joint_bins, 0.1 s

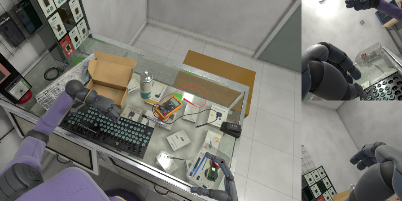R joints 40 19 -6 121 -93 60 -134, 445 -89 328, -24 96 -12, 89 27 37, 83, tips 17 -11 104, 26 92 107, 7 92 107. L joints 16 44 14 115 105 -80 -35, 416 290 147, 12 -52 -84, -43 74 -52, 7, tips 17 -29 106, 26 -52 106, 7 -52 106. Torso joints 343. Camera 277 -20 855, 38 32 -87, 70 -72 4

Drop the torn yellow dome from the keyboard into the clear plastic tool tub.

128 128 128 128 128 128 128 255 128 128 128 128 128 128 128 128 128 128 129 123 130 125 125 121 21 128 128 128 128 128 128 128 128 128 128
